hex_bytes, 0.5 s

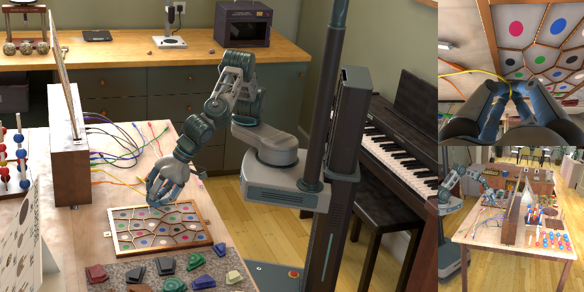R -137 877 1333, -47 87 -13, -40 -34 -85, 0, tips 0 -8 158, 11 0 158, 0 8 159, -12 0 159. Base. Camera 925, 3 45 89, 100 -7 0

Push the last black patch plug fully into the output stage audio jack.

8107FE7FC7F580D7DEFFF800800800800800800800800800800800800800800800
